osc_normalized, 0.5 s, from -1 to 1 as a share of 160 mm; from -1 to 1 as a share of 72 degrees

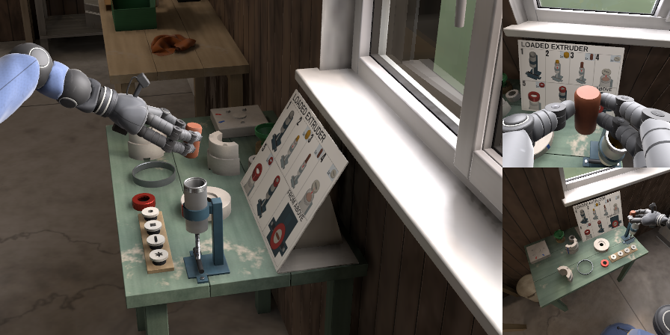R 350 -761 300, 68 -54 -50, -62 -78 -1, 29, tips 0 -26 176, 15 26 178, -15 26 178. Base. Camera -725 -1751 990, 70 54 -47, 60 -80 0

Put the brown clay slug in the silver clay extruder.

[-0.270, -0.227, -0.058, -0.076, -0.093, 0.035, 0.81, 0.000, 0.000, 0.000, 0.000, 0.000, 0.000, 0.000, 0.000, 0.000, 0.000, 0.000, 0.000]
